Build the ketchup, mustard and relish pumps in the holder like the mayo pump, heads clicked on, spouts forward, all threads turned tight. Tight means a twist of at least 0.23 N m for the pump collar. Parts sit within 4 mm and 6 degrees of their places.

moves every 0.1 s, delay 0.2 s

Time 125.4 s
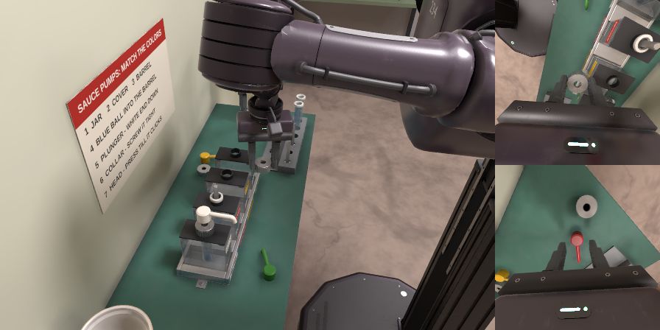C539 R503663516500600499584501554041e565552522 L506637417500600500400500491036e500539349

L470483475500492500500e503493480
L474489478500493500500e503495485
L479497482500494500500
L485506487500495501500
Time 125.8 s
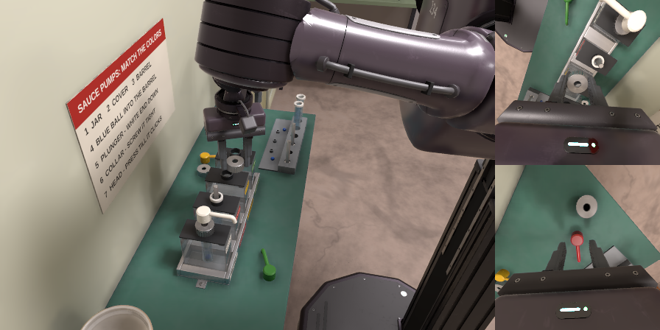C539 R502663516500600499584501554041e565552522 L492628406500600500402500478036e501533337

L490511491
L495510494500499500500
L498506496500499500500
L500502498
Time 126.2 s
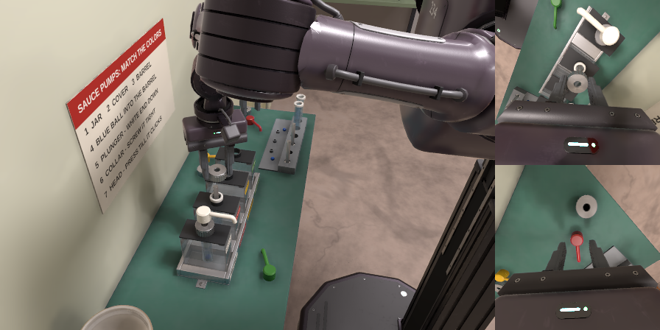C539 R503663516500600499584501554041e565553522 L484630400500600500404500471036e501534332

hold
hold
L501503500
L501508500
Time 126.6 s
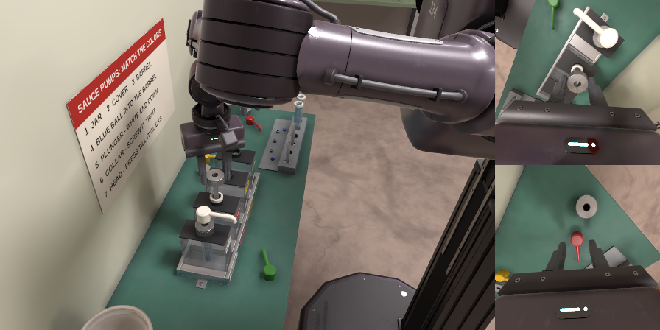C539 R503663516500600499584501554041e566552522 L483632399499600500404500470036e501534332

L501508499
L502507499
L502507499
L501509499
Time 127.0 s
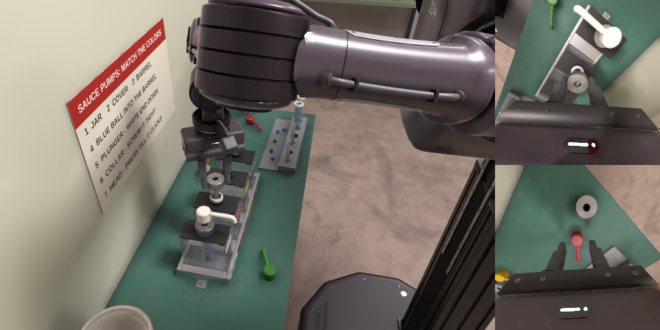C539 R502663516500600499584501554041e565552522 L483635400499600500404500470036e501536333

L500512499
L501515499
L501514499
L501510499
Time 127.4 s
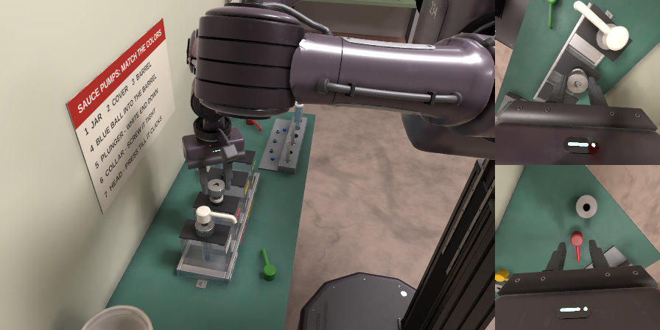C539 R503663516500600499584501554041e565552522 L483641400500600500404500470036e500540334

L501507499
L501505499500502500500
L501503499500513500500
L501502499500526500500e500494507
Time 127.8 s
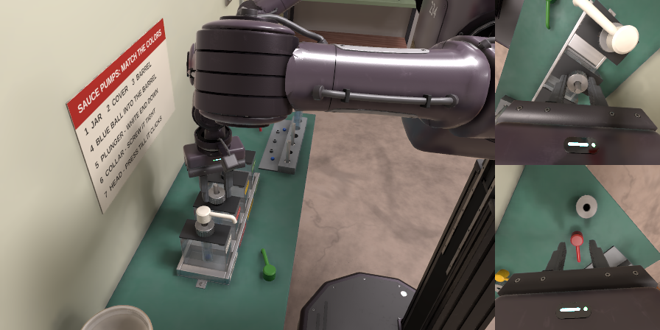C539 R503663516500600499584501554041e565552522 L483644400499600500404499471036e500541335

L501502499500538500500
L501502499500547500500e501489509
L501502499500551500500
L501502499500552500500
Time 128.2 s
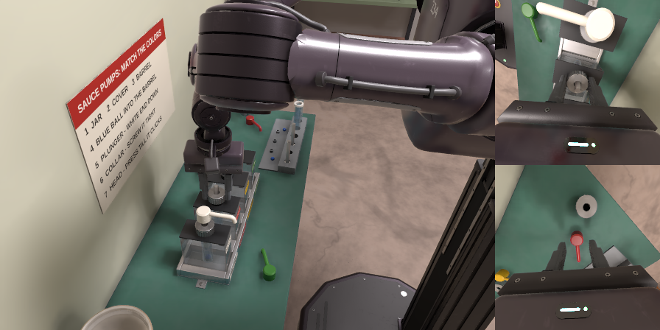C539 R503663516500600499584501554041e565552522 L483644400500600500403500524036e500537337

L501502499499552500500
L501502499499552501500e501494508
L501502498500552500500e500501503
L501502498500552500500e500501502
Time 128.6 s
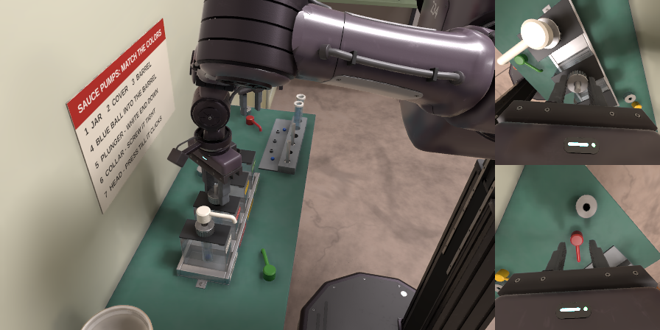C539 R503663516500600499584501554041e565552522 L484644400500600500440500580036e501534339

L501502498500552500500e499502502
L501502498500552500500e499502503
L501502498500551501500e499503502
L501502499500552501500
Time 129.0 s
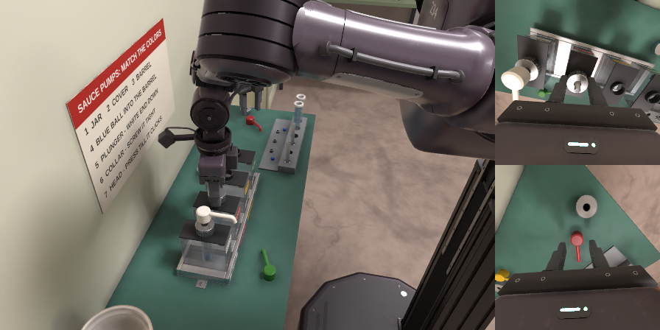C539 R503663516500600499584501554041e565553522 L483644400500600500514500599036e501533339

L501502498499552500500e499503503
L501502498499552501500
L501502498500551501500e499504502
L501502498500552500500e499505500
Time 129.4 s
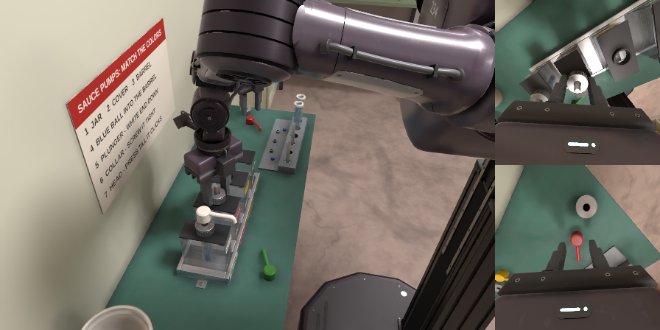C539 R503663516500600499584501554041e565552522 L483644400500600500579500561036e501533340

L501502498500552501500e499504503
L501502499500552501500e499503503
L501502499500551501500e500500504
L501502499500551501500e499504502
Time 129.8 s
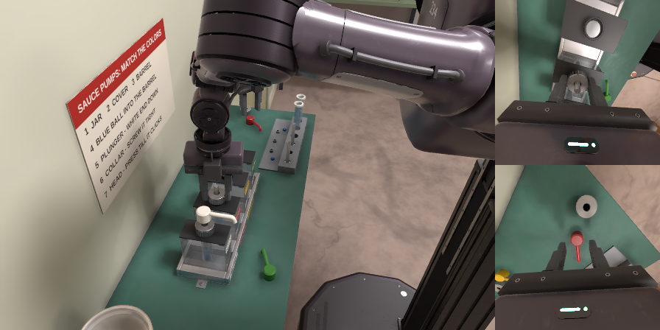C539 R503663516500600499584501554041e565552522 L483644399500600500598500478036e501533339

L501502499500552501500
L500502499500551501500
L501502499500544501500
L501501499500533501500
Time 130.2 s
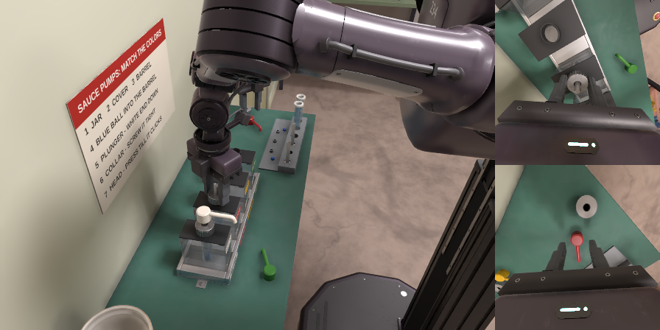C539 R503663516500600499584501554041e565552522 L483644399500600500555500417036e501531341

L501501499500519501500
hold
hold
L501501499500501500515
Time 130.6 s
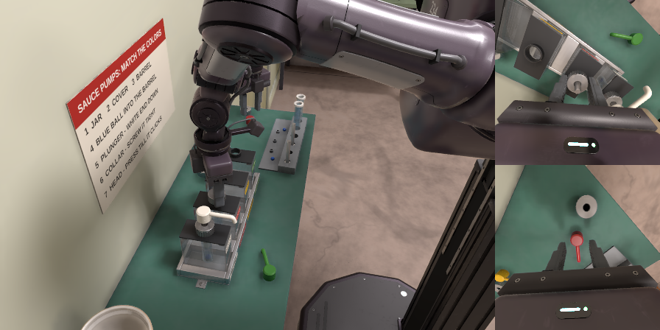C539 R503663516500600499584501554041e565553522 L483644399500600500527500404036e502529343

hold
hold
hold
L500500498500497500500
